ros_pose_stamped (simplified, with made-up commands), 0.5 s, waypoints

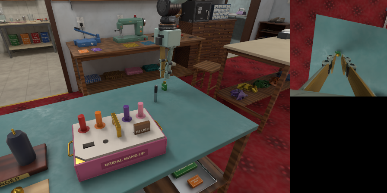R 963 221 102, -2 0 -100, -100 -5 2, 23. Camera 228 739 478, 76 -41 -50, -47 -88 0
pose: {position: {x: 0.9631, y: 0.2213, z: 0.1017}, orientation: {x: 0.724, y: -0.690, z: -0.008, w: 0.005}}
gripper: {position: 0.0229}

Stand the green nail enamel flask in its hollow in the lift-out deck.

pose: {position: {x: 0.9663, y: 0.2189, z: 0.0957}, orientation: {x: 0.724, y: -0.689, z: 0.001, w: 0.000}}
